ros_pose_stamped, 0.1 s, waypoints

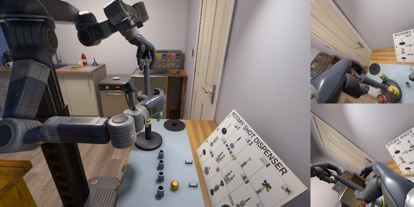R 440 -179 355, -28 96 2, 96 28 -1, 44, tips 15 17 124, 24 77 126, 6 76 125, -10 40 66, -21 39 59. L 422 -38 428, 1 0 -100, -76 -65 -1, 34, tips 15 -22 125, 24 -71 126, 7 -71 125, -10 -40 66, -22 -40 59. Base. Camera 485 -735 565, -3 91 -42, 100 3 0
right_pose: {position: {x: 0.4403, y: -0.1786, z: 0.3552}, orientation: {x: -0.423, y: -0.559, z: -0.423, w: 0.574}}
right_gripper: {position: 0.0441}
right_thumb: {thumb_x: 0.0150, thumb_y: 0.0172, thumb_z: 0.1244}
right_index: {index_x: 0.0236, index_y: 0.0768, index_z: 0.1259}
right_middle: {middle_x: 0.0061, middle_y: 0.0759, middle_z: 0.1251}
right_ring: {ring_x: -0.0098, ring_y: 0.0403, ring_z: 0.0662}
right_little: {little_x: -0.0211, little_y: 0.0388, little_z: 0.0594}
left_pose: {position: {x: 0.4218, y: -0.0378, z: 0.4279}, orientation: {x: -0.908, y: 0.420, z: -0.002, w: 0.003}}
left_gripper: {position: 0.0341}
left_thumb: {thumb_x: 0.0148, thumb_y: -0.0219, thumb_z: 0.1246}
left_index: {index_x: 0.0241, index_y: -0.0707, index_z: 0.1256}
left_middle: {middle_x: 0.0067, middle_y: -0.0713, middle_z: 0.1248}
left_ring: {ring_x: -0.0099, ring_y: -0.0403, ring_z: 0.0660}
left_little: {little_x: -0.0216, little_y: -0.0396, little_z: 0.0591}
base: {forward: 0.0000, left: 0.0000, turn_left: 0.000}

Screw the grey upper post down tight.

right_pose: {position: {x: 0.4401, y: -0.1773, z: 0.3554}, orientation: {x: -0.423, y: -0.560, z: -0.422, w: 0.574}}
right_gripper: {position: 0.0444}
right_thumb: {thumb_x: 0.0150, thumb_y: 0.0166, thumb_z: 0.1244}
right_index: {index_x: 0.0235, index_y: 0.0770, index_z: 0.1259}
right_middle: {middle_x: 0.0060, middle_y: 0.0755, middle_z: 0.1253}
right_ring: {ring_x: -0.0098, ring_y: 0.0404, ring_z: 0.0654}
right_little: {little_x: -0.0216, little_y: 0.0391, little_z: 0.0581}
left_pose: {position: {x: 0.4215, y: -0.0360, z: 0.4274}, orientation: {x: -0.908, y: 0.420, z: -0.001, w: 0.001}}
left_thumb: {thumb_x: 0.0149, thumb_y: -0.0216, thumb_z: 0.1241}
left_middle: {middle_x: 0.0066, middle_y: -0.0720, middle_z: 0.1248}
left_ring: {ring_x: -0.0099, ring_y: -0.0394, ring_z: 0.0655}
left_little: {little_x: -0.0214, little_y: -0.0396, little_z: 0.0585}
base: {forward: -0.0002, left: -0.0001, turn_left: 0.000}
